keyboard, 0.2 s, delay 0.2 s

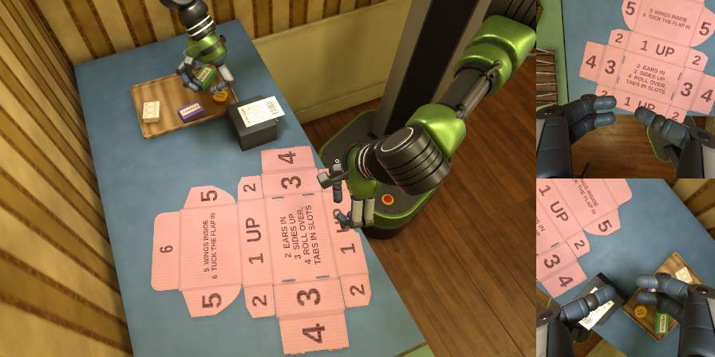R -173 695 667, -18 96 -21, -94 -11 33, 24, tips 0 -21 128, 12 20 130, -12 20 130. L 116 673 334, -21 97 -14, -29 8 95, 22, tips 0 20 129, 12 -19 130, -12 -19 130. Base. Camera 921, -3 86 52, 100 3 0

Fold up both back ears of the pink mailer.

R> d6 r6 s10 k2 e7 l4 x4 thumb 0 0 1 L> a1 w6 i3 q7 j2 x3 thumb 0 3 3 index 0 -2 2 middle 0 -2 2
